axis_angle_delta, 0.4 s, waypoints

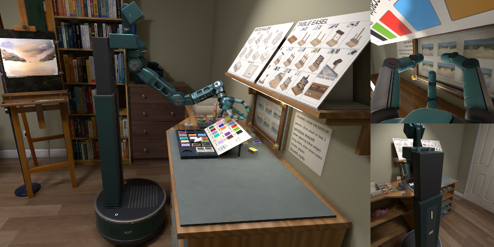R 693 -308 988, 71 -57 -41, 70 55 45, 42, tips 0 -29 152, 25 15 152, -25 15 152. Base. Camera 195 -1528 1361, 12 94 -32, 99 -12 3

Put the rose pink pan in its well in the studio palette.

position: 3.3 1.7 -1.6; rotation: -0.41 0.64 0.65 32.4; gripper: 4.2; thumb: 0.0 0.0 0.0; index: 0.0 0.1 0.0; middle: 0.0 0.1 0.0
base: 0.0 0.0 0.0
